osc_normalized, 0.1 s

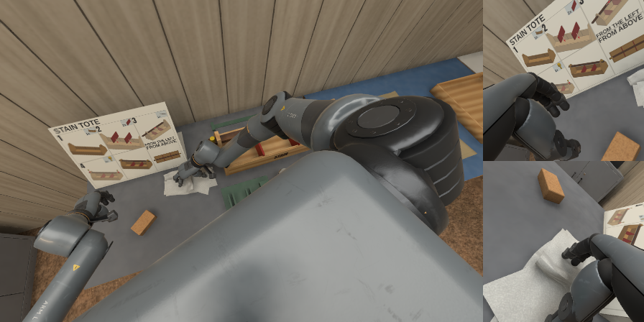R 483 -38 17, 3 -2 -100, 33 94 -1, 96, tips 17 -13 122, 29 105 124, 6 107 125, -13 40 67. L 466 232 197, 0 -1 -100, -100 7 0, 46, tips 17 -16 123, 26 -78 125, 6 -78 124, -13 -40 66. Base. Head -36 64. Camera 99 -36 848, 36 -26 -90, -58 -81 0

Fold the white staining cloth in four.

[0.004, 0.008, -0.004, 0.000, 0.000, 0.000, -1.00, 0.000, 0.000, 0.000, 0.000, 0.000, 0.000, 0.000, 0.002, -0.006, 0.000, 0.000, 0.000, 0.000, 0.000, 0.000, 0.000, 0.000, 0.000, 0.03, 0.000, 0.000, 0.000, 0.000, 0.000, 0.000, 0.000, 0.000, 0.000, 0.000, 0.000, 0.000, 0.000, 0.000, 0.000, 0.000, 0.000]
